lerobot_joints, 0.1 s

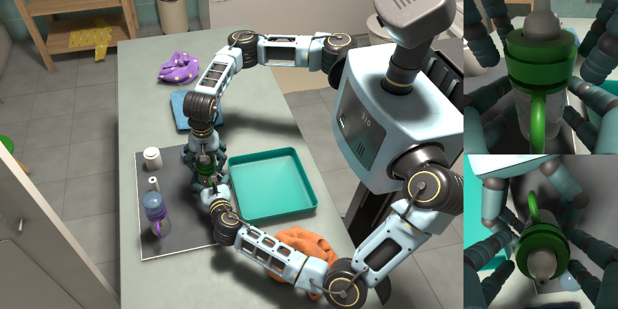R joints 82 35 -80 97 -96 96 -110, 485 -121 127, 0 0 -100, 99 -16 0, 58, tips 19 -37 131, 19 38 131, -19 38 131, -19 -38 131. L joints 36 19 -55 82 -72 42 -163, 485 -112 70, 7 -97 -24, -100 -8 0, 49, tips 19 32 131, 19 -33 131, -19 -32 131, -19 31 131. Torso joints 681. Base. Camera 542 536 937, -13 -63 -76, -98 22 -2
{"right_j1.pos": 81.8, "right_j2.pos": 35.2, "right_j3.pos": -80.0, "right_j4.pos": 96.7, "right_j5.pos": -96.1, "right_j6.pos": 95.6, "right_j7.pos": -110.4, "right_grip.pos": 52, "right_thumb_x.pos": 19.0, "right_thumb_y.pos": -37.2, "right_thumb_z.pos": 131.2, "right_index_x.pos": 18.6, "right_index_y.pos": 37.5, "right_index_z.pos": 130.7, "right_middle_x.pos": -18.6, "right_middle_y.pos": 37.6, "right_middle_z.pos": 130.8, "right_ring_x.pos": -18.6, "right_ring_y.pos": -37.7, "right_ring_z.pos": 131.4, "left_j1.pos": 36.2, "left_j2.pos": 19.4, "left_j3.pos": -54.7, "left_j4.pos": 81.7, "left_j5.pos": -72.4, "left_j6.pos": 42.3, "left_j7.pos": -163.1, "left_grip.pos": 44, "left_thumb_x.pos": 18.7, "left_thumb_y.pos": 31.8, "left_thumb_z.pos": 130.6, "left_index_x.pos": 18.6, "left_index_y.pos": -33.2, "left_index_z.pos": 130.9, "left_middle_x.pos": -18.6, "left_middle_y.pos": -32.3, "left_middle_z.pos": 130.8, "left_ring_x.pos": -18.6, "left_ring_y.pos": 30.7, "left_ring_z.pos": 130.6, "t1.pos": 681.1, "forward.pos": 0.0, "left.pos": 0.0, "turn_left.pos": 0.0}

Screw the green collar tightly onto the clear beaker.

{"right_j1.pos": 81.8, "right_j2.pos": 35.2, "right_j3.pos": -80.0, "right_j4.pos": 96.7, "right_j5.pos": -96.1, "right_j6.pos": 95.6, "right_j7.pos": -110.2, "right_grip.pos": 42, "right_thumb_x.pos": 19.0, "right_thumb_y.pos": -33.0, "right_thumb_z.pos": 131.2, "right_index_x.pos": 18.6, "right_index_y.pos": 31.9, "right_index_z.pos": 130.7, "right_middle_x.pos": -18.6, "right_middle_y.pos": 32.0, "right_middle_z.pos": 130.9, "right_ring_x.pos": -18.6, "right_ring_y.pos": -32.7, "right_ring_z.pos": 131.4, "left_j1.pos": 36.2, "left_j2.pos": 19.4, "left_j3.pos": -54.7, "left_j4.pos": 81.7, "left_j5.pos": -72.4, "left_j6.pos": 42.3, "left_j7.pos": -163.1, "left_grip.pos": 30, "left_thumb_x.pos": 18.6, "left_thumb_y.pos": 12.7, "left_thumb_z.pos": 125.6, "left_index_x.pos": 18.6, "left_index_y.pos": -4.2, "left_index_z.pos": 121.9, "left_middle_x.pos": -18.6, "left_middle_y.pos": -2.3, "left_middle_z.pos": 120.8, "left_ring_x.pos": -18.6, "left_ring_y.pos": 2.7, "left_ring_z.pos": 121.6, "t1.pos": 681.1, "forward.pos": -0.1, "left.pos": 0.1, "turn_left.pos": 0.0}
